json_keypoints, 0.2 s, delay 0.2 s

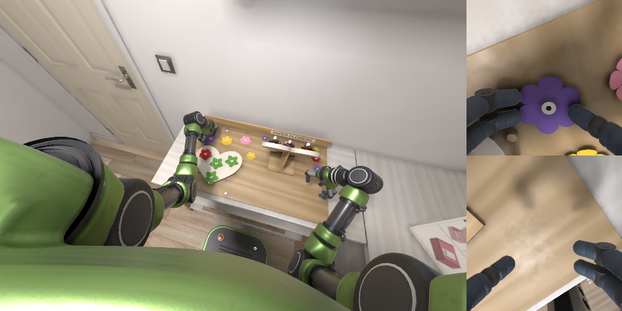R 438 -273 112, 0 0 -100, -57 -82 0, 62, tips 0 -40 139, 12 39 140, -12 39 140. L 630 323 13, 0 0 -100, 90 -44 0, 46, tips 0 33 130, 12 -31 131, -12 -30 131. Base. Camera 98 19 811, 49 14 -86, 28 -96 0
{"right": {"points": [438.2, -273.0, 232.0, 461.9, -239.6, 111.9, 415.0, -307.0, 112.0], "thumb": [0.0, -40.3, 138.8], "index": [11.5, 38.6, 139.8], "middle": [-11.5, 39.2, 140.2]}, "left": {"points": [630.2, 323.0, 132.7, 659.4, 309.0, 12.6, 600.2, 337.8, 12.9], "thumb": [0.0, 32.6, 129.9], "index": [11.5, -31.0, 131.1], "middle": [-11.5, -29.7, 131.2]}, "base": [0.0, 0.0, 0.000]}

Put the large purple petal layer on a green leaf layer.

{"right": {"points": [438.6, -273.0, 231.8, 462.1, -239.6, 111.8, 415.3, -306.9, 111.9], "thumb": [0.0, -40.2, 139.2], "index": [11.5, 38.1, 139.6], "middle": [-11.5, 39.1, 140.3]}, "left": {"points": [629.9, 322.2, 143.5, 652.2, 311.5, 23.4, 606.7, 333.7, 23.6], "thumb": [0.0, 29.0, 128.9], "index": [11.5, -28.8, 130.1], "middle": [-11.5, -28.8, 130.4]}, "base": [0.1, 0.1, 0.000]}
